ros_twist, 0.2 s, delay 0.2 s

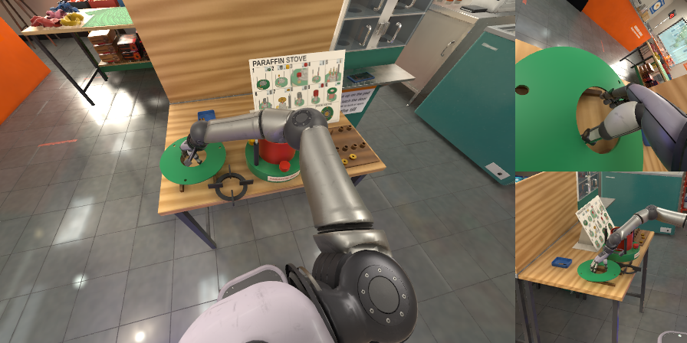R 600 44 39, 0 0 -100, 81 59 0, 72, tips 12 1 106, 18 86 105, 4 85 107, -10 87 103. Base. Head -22 55. Camera 118 -28 561, 53 -21 -82, -38 -93 0

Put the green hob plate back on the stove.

twist: {linear: {x: 0.000, y: 0.000, z: 0.000}, angular: {x: 0.00, y: 0.00, z: 0.00}}
gripper: {position: 0.081}
thumb: {thumb_x: 0.000, thumb_y: 0.000, thumb_z: 0.000}
index: {index_x: 0.000, index_y: 0.000, index_z: 0.000}
middle: {middle_x: -0.001, middle_y: 0.005, middle_z: -0.005}
ring: {ring_x: -0.001, ring_y: 0.005, ring_z: 0.000}
cmd_vel: {linear: {x: 0.000, y: 0.000}, angular: {z: 0.00}}
head: {pan: 0.00, tilt: 0.00}
